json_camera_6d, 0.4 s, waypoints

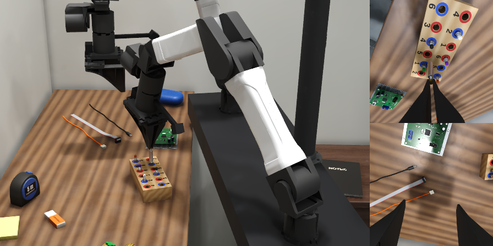R -168 -108 1650, -2 91 41, 13 41 -90, 75. L -84 52 1506, -20 75 63, -79 26 -55, 4. Camera 784, 0 -91 -42
{"right": {"position": [-0.168, -0.108, 1.650], "rotation": [0.991, -0.041, 0.128, 0.134, 0.409, -0.903], "gripper": 0.075}, "left": {"position": [-0.084, 0.052, 1.506], "rotation": [0.579, 0.612, -0.539, -0.791, 0.260, -0.554], "gripper": 0.004}}

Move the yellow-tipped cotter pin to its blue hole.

{"right": {"position": [-0.168, -0.108, 1.650], "rotation": [0.991, -0.041, 0.128, 0.134, 0.409, -0.903], "gripper": 0.075}, "left": {"position": [-0.117, 0.048, 1.522], "rotation": [0.591, 0.618, -0.519, -0.777, 0.264, -0.571], "gripper": 0.000}}
